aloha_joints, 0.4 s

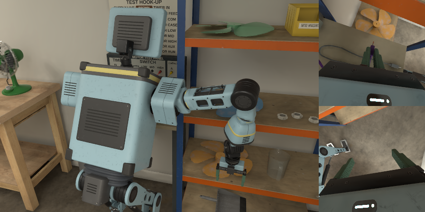R joints 50 115 -97 125 -126 19 -146, 104 -545 713, 0 -1 -100, 1 -100 1, 110. L joints 93 20 -74 105 68 -60 1, 472 -90 876, 13 -66 -74, -98 -19 1, 11. Torso joints 382. Base. Camera -915 -597 1611, 83 34 -44, 37 -93 -3
[1.622, 0.351, -1.294, 1.835, 1.182, -1.045, 0.011, 0.10, 0.874, 2.011, -1.692, 2.180, -2.197, 0.328, -2.550, 1.00, 0.382, 0.000, 0.000, 0.000]

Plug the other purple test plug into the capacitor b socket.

[1.747, 0.199, -1.208, 1.893, 0.850, -1.393, 0.729, 0.00, 0.873, 2.011, -1.691, 2.179, -2.196, 0.327, -2.551, 1.00, 0.382, 0.000, 0.000, 0.000]
